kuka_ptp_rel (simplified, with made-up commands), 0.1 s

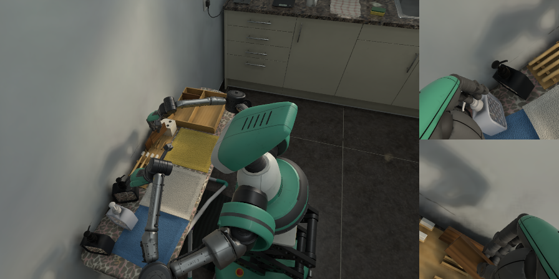R joints 83 53 -59 98 -127 78 -136, 637 -251 880, 0 0 -100, 100 -9 0, 0, tips 17 39 124, 20 55 126, 4 53 125, -13 50 121, -27 49 109. L joints 108 51 -68 125 70 -98 69, 486 120 992, 0 0 -100, -100 0 0, 96, tips 15 12 123, 21 -106 124, 4 -106 125, -13 -107 122, -28 -104 102. Torso joints 148. Base. Camera 48 550 1903, 23 -61 -76, -95 -30 -5

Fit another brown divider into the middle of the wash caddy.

R: PTP_REL {A1 0.74, A2 0.69, A3 0.47, A4 0.42, A5 0.11, A6 2.06, A7 1.64}
R: SET_thumb({thumb_x -1.5, thumb_y -0.6, thumb_z 0.8})
R: SET_index({index_x 0.1, index_y 1.2, index_z 1.4})
